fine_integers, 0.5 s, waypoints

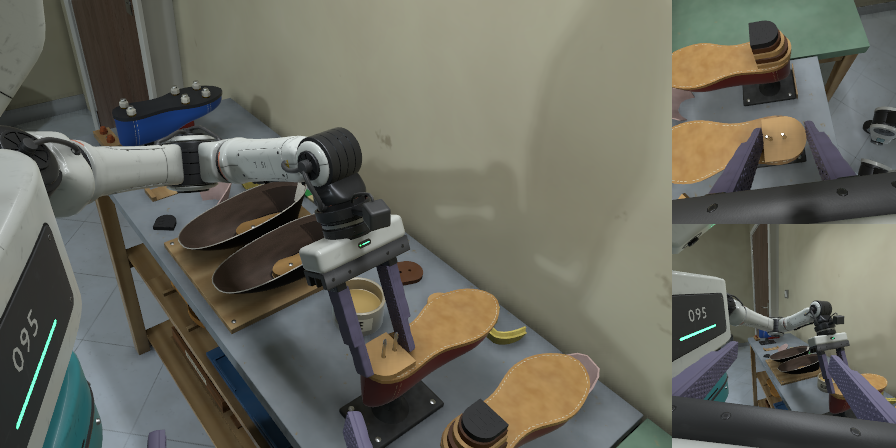R 315 -71 1153, -12 99 -7, 99 11 -13, 128. L 465 164 953, 26 -44 -86, -87 -50 0, 59. Camera 327 -296 1522, 12 78 -61, 99 -12 4
31463,-7083,115276,-12399,-12197,-9945,12800,46549,16407,95252,24298,-14015,6611,5881

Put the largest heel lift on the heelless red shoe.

31495,-7075,115274,-12403,-12193,-9942,12800,46537,16421,95101,24333,-13974,6538,7181
